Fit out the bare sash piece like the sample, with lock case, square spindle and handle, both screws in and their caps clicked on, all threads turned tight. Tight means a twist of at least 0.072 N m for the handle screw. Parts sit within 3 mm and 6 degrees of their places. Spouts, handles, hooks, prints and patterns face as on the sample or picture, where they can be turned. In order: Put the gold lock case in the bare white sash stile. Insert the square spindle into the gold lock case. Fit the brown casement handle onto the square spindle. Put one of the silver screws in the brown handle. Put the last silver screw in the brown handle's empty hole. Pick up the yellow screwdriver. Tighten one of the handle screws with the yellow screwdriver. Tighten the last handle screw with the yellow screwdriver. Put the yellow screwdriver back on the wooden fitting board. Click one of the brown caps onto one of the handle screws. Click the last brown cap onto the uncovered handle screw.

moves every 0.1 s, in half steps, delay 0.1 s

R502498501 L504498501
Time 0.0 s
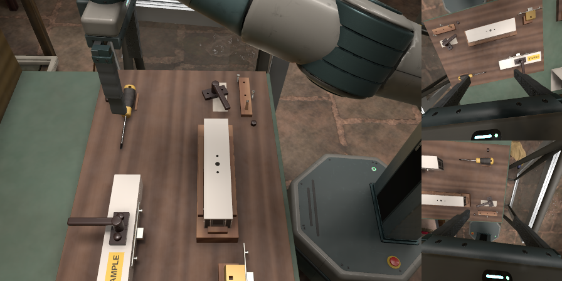C554 R505620435500600500507500600128e553564504 L465620368500600500493500400128e542567333

B500498504
B501492514
B503484528
B504476542
R502500505 B505470553
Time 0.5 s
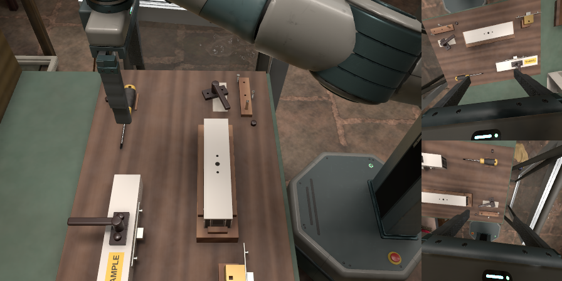C554 R504620430500600500501500600128e549564503 L468620361500600500499500400128e545567332

B506465563
B508461570
B509458575
B509458577
B508459576
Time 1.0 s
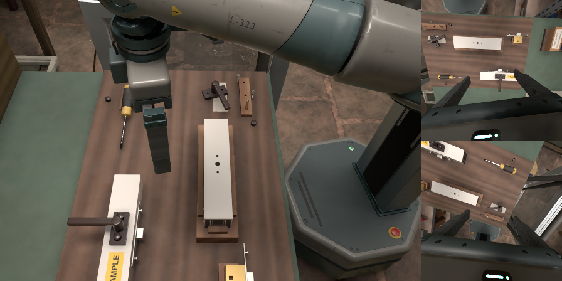C554 R501620412500600500477500597128e528565494 L483620337500600500524500403128e564567327

B508461571
B507464565
B506469556
B504476544
B502483531
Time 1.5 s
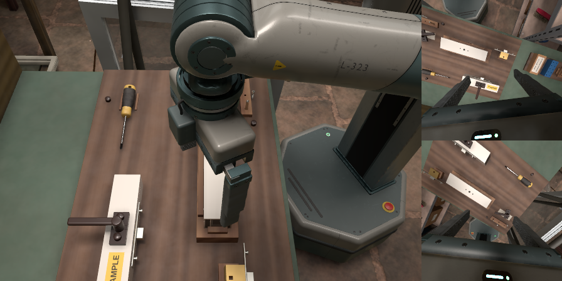C554 R503620395500600500454500589128e509565480 L503620317500600500546500411128e585567327

B501491517
hold
hold
hold
hold
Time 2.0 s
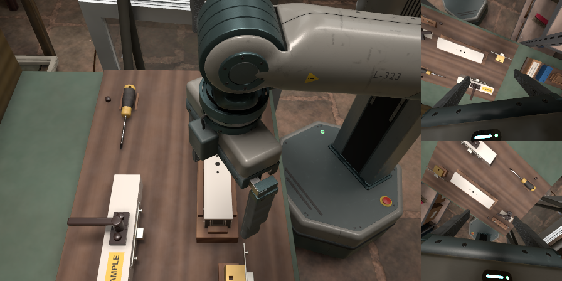C554 R504620391500600500450500587128e505564476 L507620314500600500550500413128e591567327

hold
hold
L493500501486510508460
L479504496471522518460
L449512484449540536460
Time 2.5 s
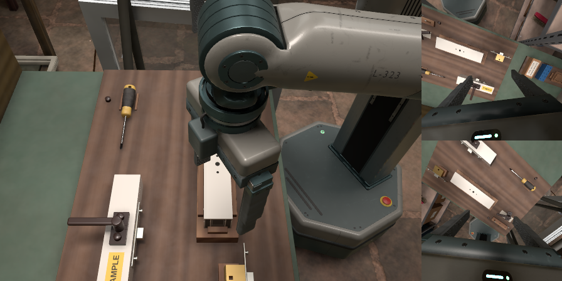C554 R504620391500600500451500587128e505565476 L506620314498600497548498412098e591567327

L422518476432554549473
L398522471425570560500e558494461
L384520477423582564500
L381516485427592566500
L384512496432600565500
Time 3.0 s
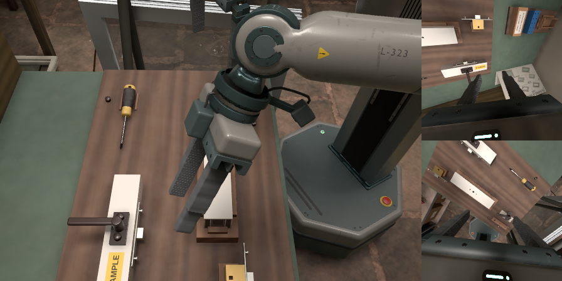C554 R504620391500600500451500587128e505565476 L489624308456582462515465407060e602564321

L394510505436606561500e551590423
L410506513437604556500e544610427
L430508515438580547500e524628437
L446506512438548541500e503642452
L455504511441524542500e488658463
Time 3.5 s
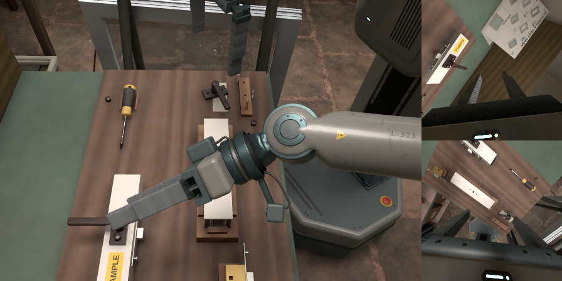C554 R504620391500600500451500587128e505565476 L469627308411541480481427434060e611580307

L461498508442512543500e484664474
Re499504496 L468496508445512546500e488670482
Re499504496 L475494507446514548500e494670489
L485496507447520545500e505664496
L493498511446522541500e507660505
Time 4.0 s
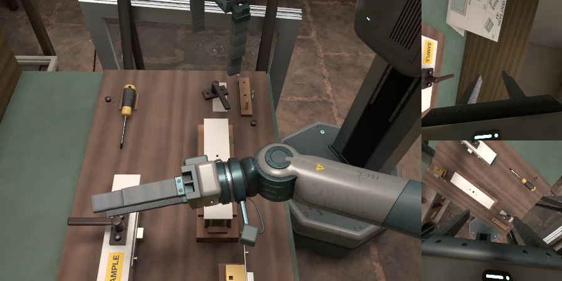C554 R504620391500600500451500587128e505565476 L461627311402506482500405469060e610609301

L500500513446522535500e507652512
L502500516448518531500e505646522
L505512519450526511500e508594514
L505526522453536483500e510532503
L511540527451548455500e507458489
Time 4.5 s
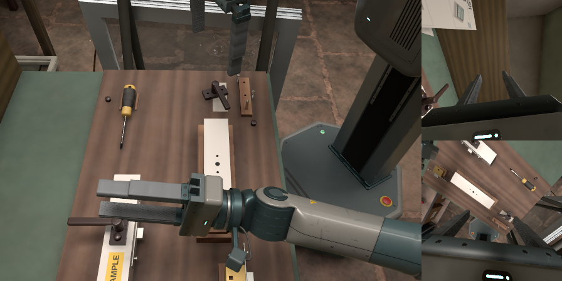C554 R504620391500600500451500587128e505564476 L461627314401484502516401502060e612636303

L522548534449554436500e493410488
L547554534443558425500e485390491
L575556527436562423500e479388499
L612556518428568422500e477392506
L641552510420572426500e478392510
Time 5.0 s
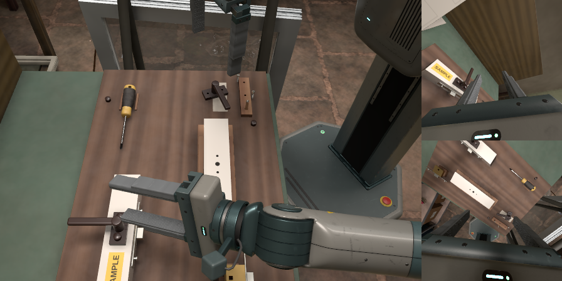C554 R504620391500600500451500587128e505565476 L468638320413534535482410541060e612621300

L661550497416574427500e472390517
L671548486414574425500
L669542475414572421500
L662536468411568417500
L635524467420556426500
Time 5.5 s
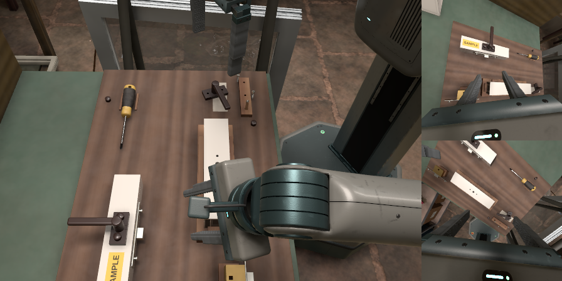C554 R504620391500600500451500587128e505564476 L499648318463588530481462590060e609599303

L602514474437542440500
L564506484460524460500
L533502494480512478500
L514500499491506489500
hold
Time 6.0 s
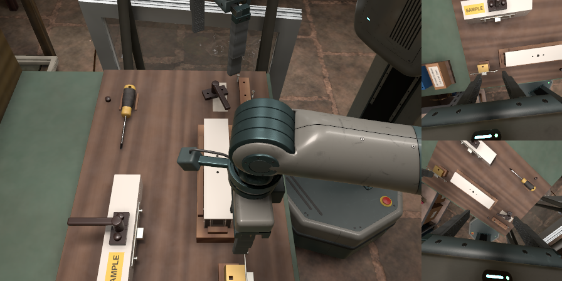C554 R504620391500600500451500587128e505564476 L515651313499600501497499600060e602588309

hold
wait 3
L504498505
hold
hold
hold
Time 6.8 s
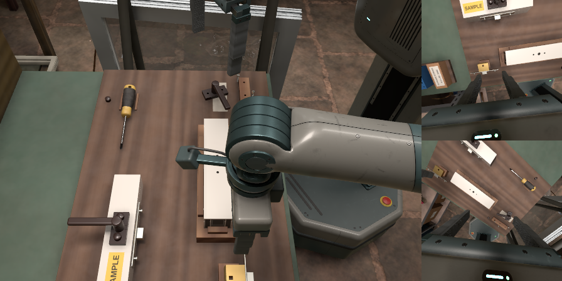C554 R504620391500600500451500587128e505564476 L516651313500600500498500600060e601587310

R512522516500502500460 L509516495500500500484
R527550530500508500460 L522538485
R544584549500516500460 L535568470
R556606563500526500460 L544586462
R565618571500534500460e471534557 L548600457e542548469
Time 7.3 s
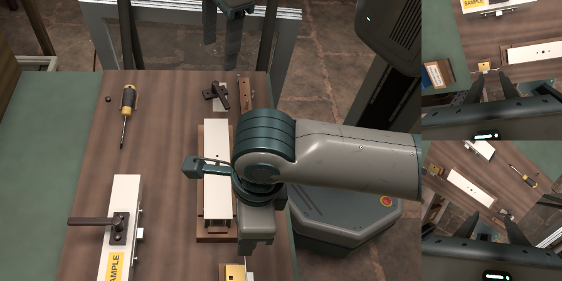C554 R507626395500600500454500589067e503567479 L518656311500600500498500600044e604590308

R567626574499540498478e474534554 L543604464
R567628574499542498500 L531592475
R566630573499544498500 L517570486498500501500
R559632568499542498500 L509542495
R553632560500540497500e479552512 L503520500
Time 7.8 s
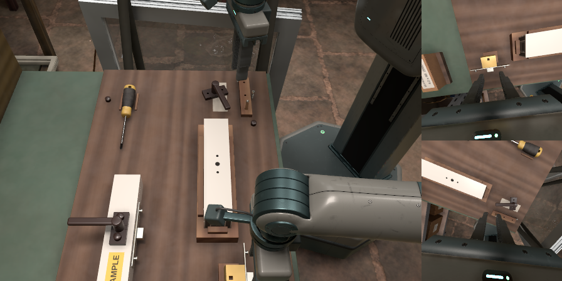C554 R520652408499600500478500598026e498573490 L525676304500600500498500600044e610599302

R539614543500528497500
R525590528502518499500
R513556513
hold
R502508503
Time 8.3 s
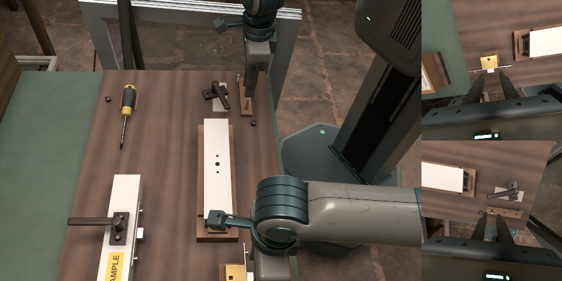C554 R527674416500600500497500600026e494582491 L526679304500600500498500600044e611600302

hold
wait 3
L501496502
hold
R502496503 L500496500
hold
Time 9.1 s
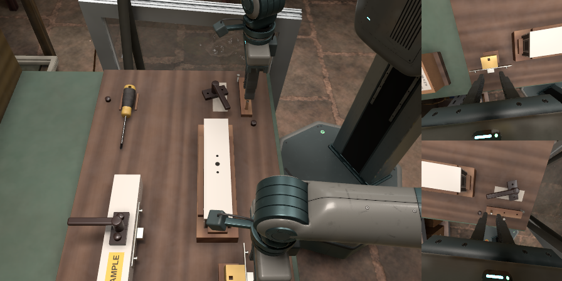C554 R527675417500600500498500600026e494583491 L526678303500600500498500600044e611600302

hold
hold
L501520502
L501540502
L503554500
L501550502
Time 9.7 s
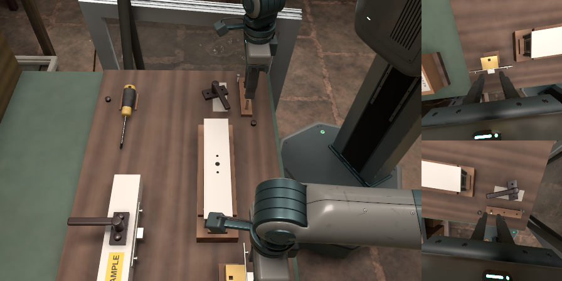C554 R527674417500600500498500600026e494583491 L526681303500600500498500600044e610601302

L501534502
hold
hold
hold
hold
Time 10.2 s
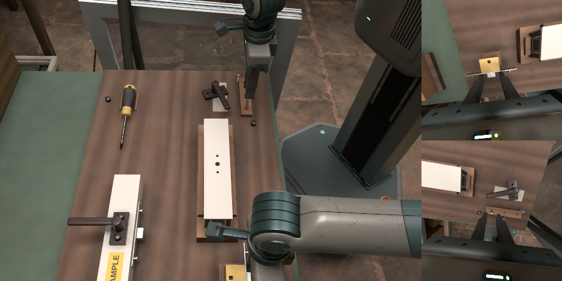C554 R527674417500600500498500600026e494583491 L525688303500600500498500600044e610605302

L501498502500500500460
L501498502500500500460
L501498502500500500464
hold
L502482506
L503454510
L510424528
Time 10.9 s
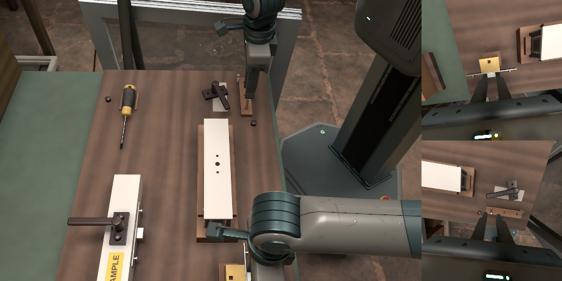C554 R527674417500600500498500600026e494583491 L526688303500600500498500600023e610605302

L517404553
L526402584
L532416607e509448505
L535436623e503456507
L536454632e497462510
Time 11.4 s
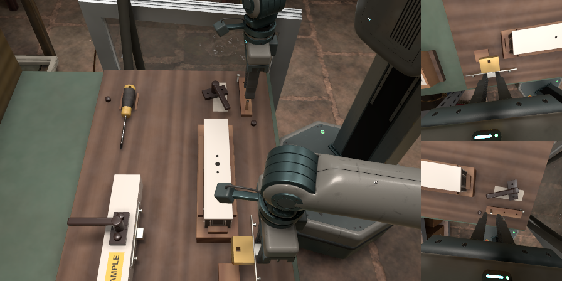C554 R527674417500600500498500600026e494583491 L529672314499600499498501600023e613596302

L536472638e489472512
L534486642e477478516
L528502644e462490520
L522518643e449496526
L510542631e438510529
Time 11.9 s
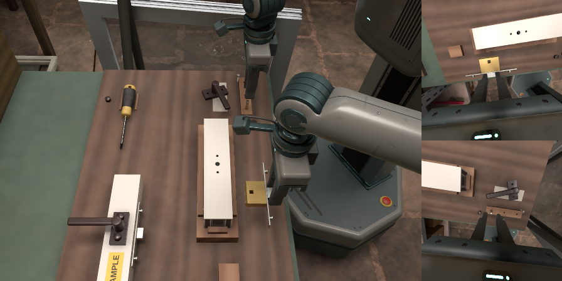C554 R527674417500600500498500600026e494583491 L535666341499600499498501600023e611589304

L495564609e431524532
L480572577e434536530
L468564543e445540524
L469544519e462528517
L479522506
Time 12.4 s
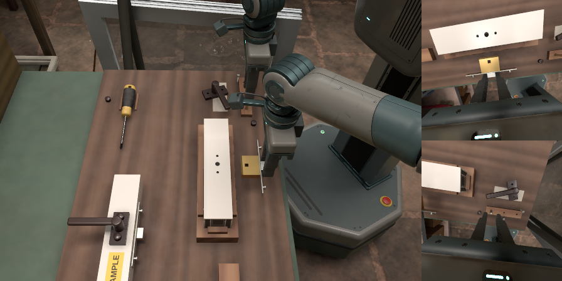C554 R527675417500600500498500600026e494583491 L534678361500600499498501600023e599593310

hold
hold
R501498502
L501498502
hold
L498498501
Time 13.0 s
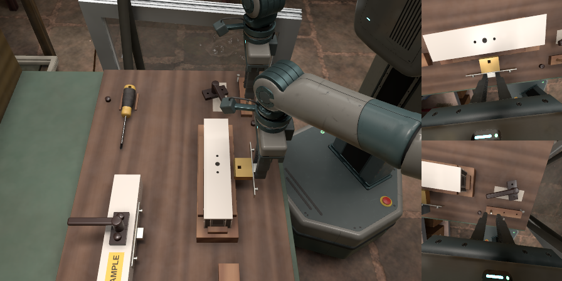C554 R527674417500600500498500600026e494583491 L531681362500600500498500600023e597595311

L496498501500498500500
L492498499
L488498502
L487498500
L486496501
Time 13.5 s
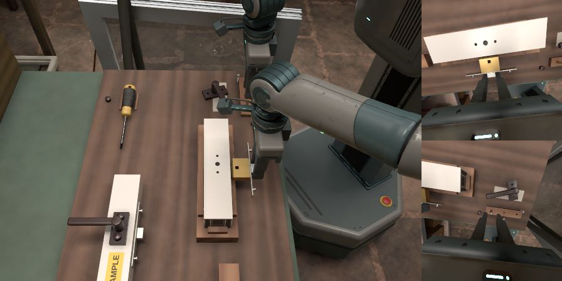C554 R527675417500600500498500600026e494583491 L529681362500600500497500600023e596595311

L486496501
L486496501
L486498501
L486498501
L487498500
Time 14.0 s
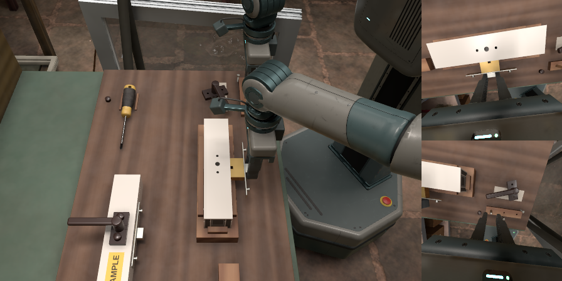C554 R527675417500600500498500600026e494583491 L526681361500600500497500600023e594595313

L487498500
L486496501
L486496501
L486496501
L486498501
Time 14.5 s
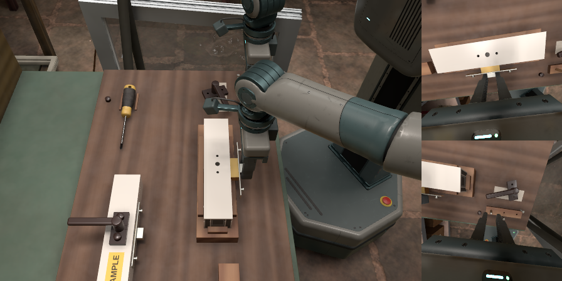C554 R527675417500600500498500600026e494583491 L523681361500600500497500600023e592596314

L486498501
L486498501
L487496500
L487496500
L488498502
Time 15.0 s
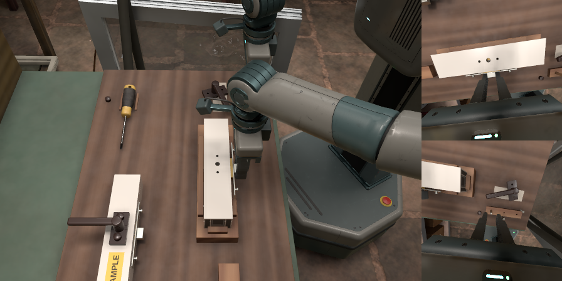C554 R527675417500600500498500600026e494583491 L520681361500600500497500600023e590596316

L487498503
hold
hold
hold
hold
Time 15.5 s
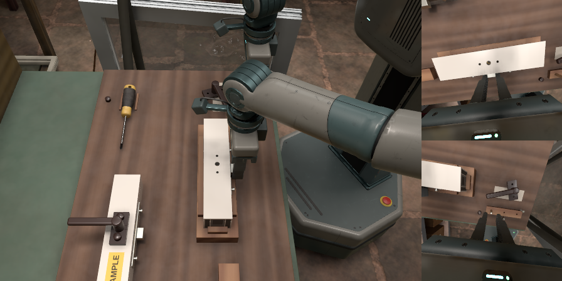C554 R527674417500600500498500600026e494583491 L518681361501600500498500600023e588597317

L501498502500500500500
hold
hold
hold
L501498502
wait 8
R502520499 L501498502500500500521
R502542499
R502556499
R502552499497500500500
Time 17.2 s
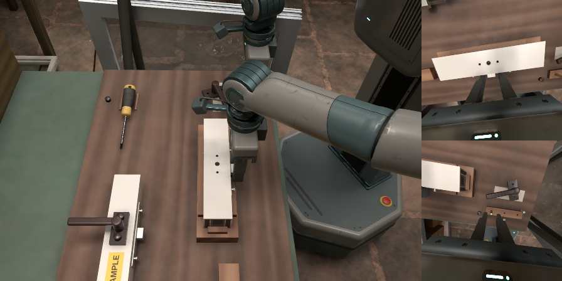C554 R527677417500600500498500600026e494584490 L518681361501600500498500600044e588597317

R502534499
hold
R503504500
L503498500
hold
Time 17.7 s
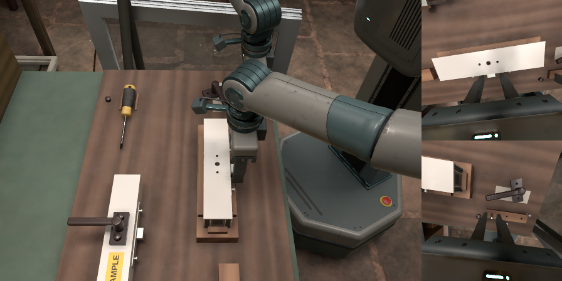C554 R527684416500600499498501600026e492589489 L518681361501600500498500600044e588597317

hold
R501498502500500500474
hold
hold
hold
R501486502 L507484499
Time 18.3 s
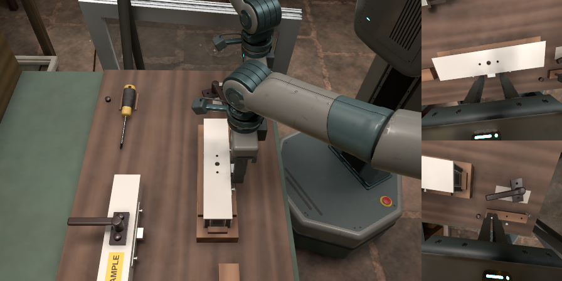C554 R527684416500600499498501600006e492589489 L518681361501600500498500600044e588597317

R500462500 L515460496500498503500
R496436485e512460496 L535434477
R488416459 L561422449
R479408432501500502500 L586424416
R470410408 L599436393
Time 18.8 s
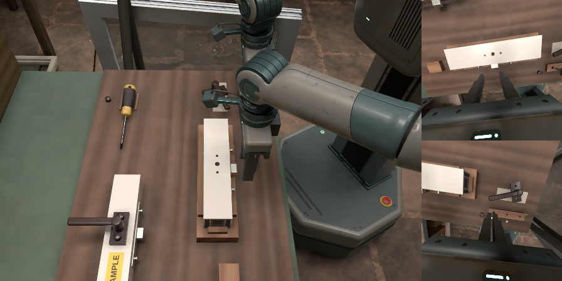C554 R526675413500600499498501600005e494584489 L524671357499600499497501600044e594592313

R465418395 L604448381
R461426388 L603456379e630494442
R459432384 L594462390e619496454
R456440381 L578468412e596498467
R457450378 L555476441e563500480
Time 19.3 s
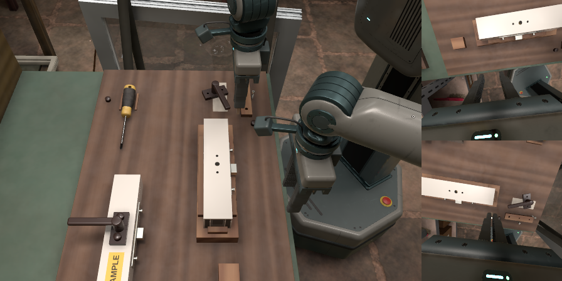C554 R518659391500600500498500600005e499578475 L544662333499600500497500600044e620589300

R457460376 L532486469
R455480377
R456506384
R464532406
R478550441
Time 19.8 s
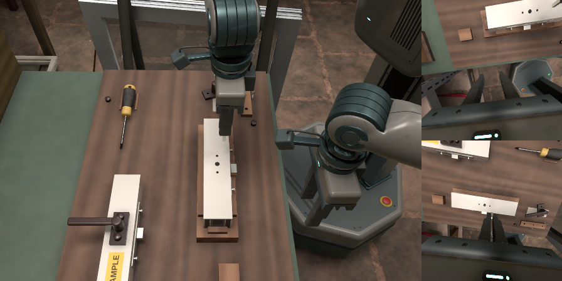C554 R509654366501600501498499600005e507581454 L549660327499600500497500600044e629589298

R489548473
hold
R500514503
hold
hold
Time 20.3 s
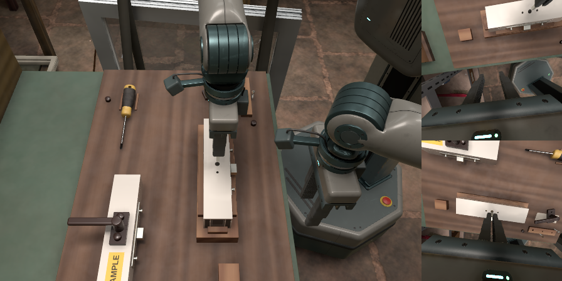C554 R507661361500600500498500600005e509587446 L549659327500600500497500600044e629589298

hold
hold
R500500503 L500498503
R500502503
R500508503
R500510503
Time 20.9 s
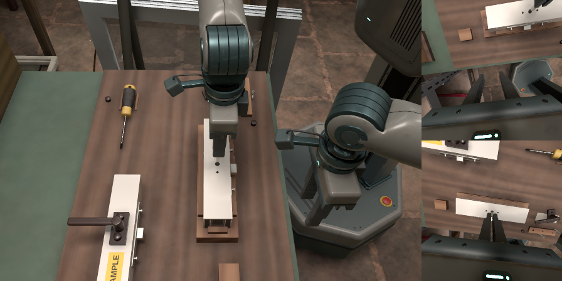C554 R507662361500600500498500600005e509587446 L549660327500600500497500600044e629589298

R500512503
R500512503
R501514504
R502514503
R502514503
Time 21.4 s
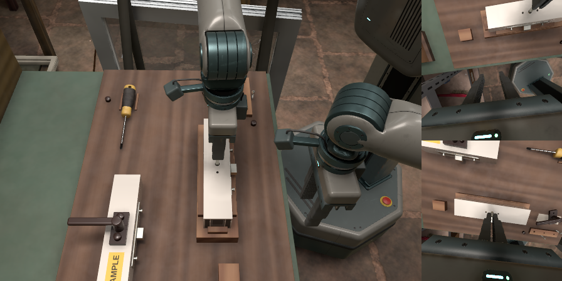C554 R507664361500600500498500600005e508589446 L549660327500600500497500600044e629589298

R501514502
R502514503
R501512504
R501512504
R500512503e504506492
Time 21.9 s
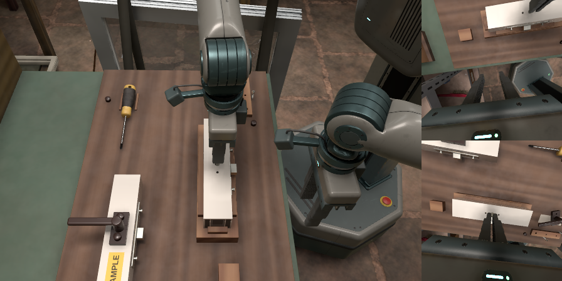C554 R507668361500600500498500600005e508591446 L549660327500600500497500600044e629589298

R501514502
R501512502
R501512502
R500512503
R501512504
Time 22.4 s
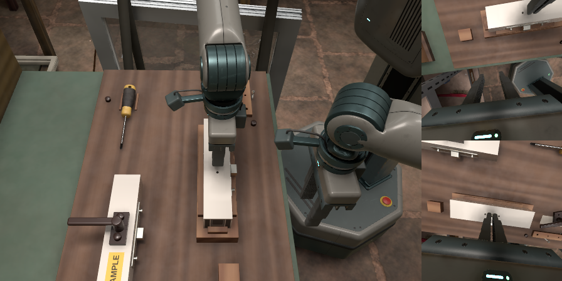C554 R507671361500600500498500600005e508591446 L549660327500600500497500600044e629589298

hold
hold
hold
R501500502
hold
R501500502500500500520
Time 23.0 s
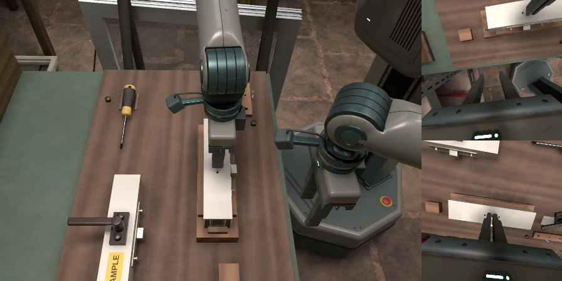C554 R507672361500600500498500600005e508592446 L549660327500600500497500600044e629589298

hold
hold
hold
R501488504500502500500
R501464507
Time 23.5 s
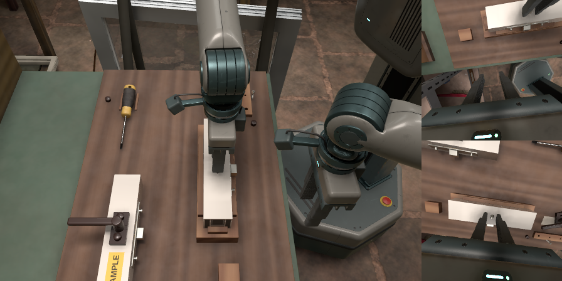C554 R507672360500600500498500600025e508592445 L549660327500600500497500600044e629589298

R502442524500512500510
R501436563500532500500
R504444607500554500500
R501464642500574500500
R503482661499584498500e456448643
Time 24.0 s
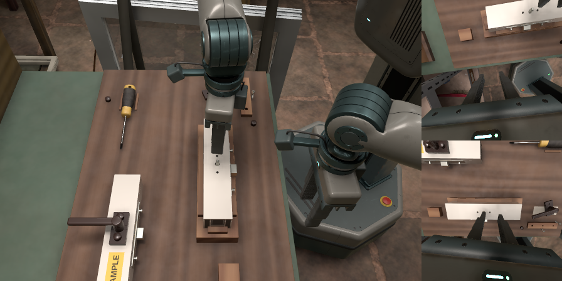C554 R507663371499600500517500599035e505585453 L549660327500600500497500600044e629589298

R505498670500588497500e462456648
R506510671500590497500e470460649
R506522671502590499500
R507534669502588499500
R506546661502584499500
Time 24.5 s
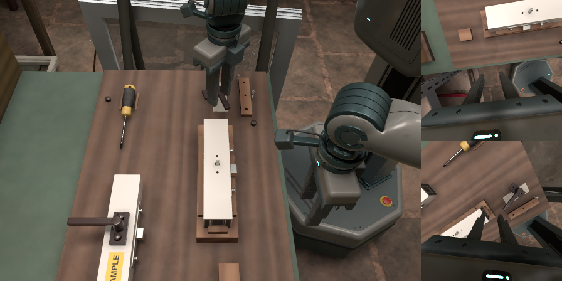C554 R507664403499600499570501571035e498575483 L549660327500600500497500600044e629589298

R504556640500574497500
R504562602500552497500
R503556562502532499500
R502538529
hold
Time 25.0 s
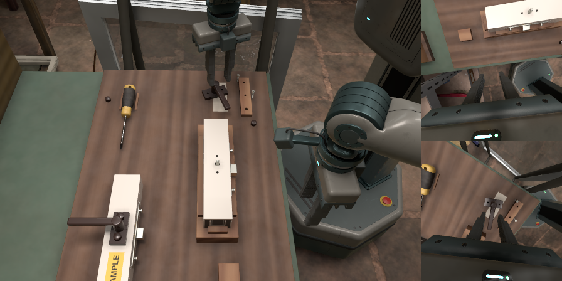C554 R508675426500600499593500537035e495577505 L549659328500600500497500600044e629589298

hold
hold
hold
hold
R501520502e497510493
R503542500e491522489
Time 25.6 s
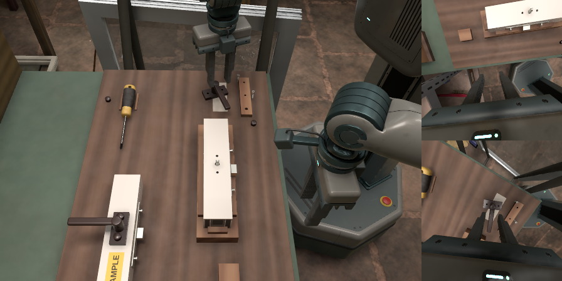C554 R508676427500600500593500536035e495579505 L549660327500600500497500600044e629589298

R501554502500502500500e490528485
R501552502e490528485
R501534502
hold
hold
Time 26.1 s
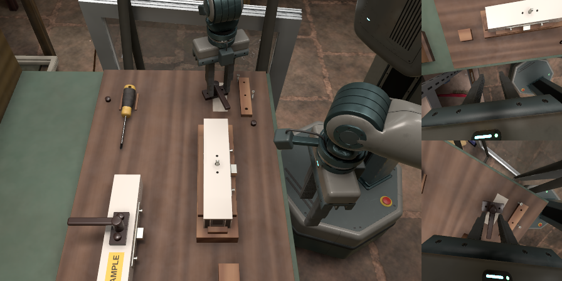C554 R508686427500600500594500535035e494583503 L549660327500600500497500600044e629589298

hold
hold
R501500502500500500464
hold
hold
hold
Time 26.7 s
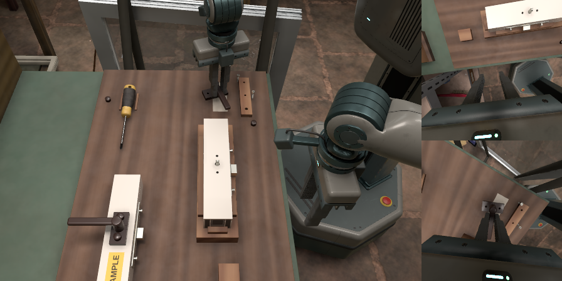C554 R508686427500600500594500535015e493583502 L549660327500600500497500600044e629589298

R500486497500502500500
R500462490500510500500
R498434468498526501500
R495416443498548501500
R492410417500570500500e523446433
R491412399500584500500e529446411
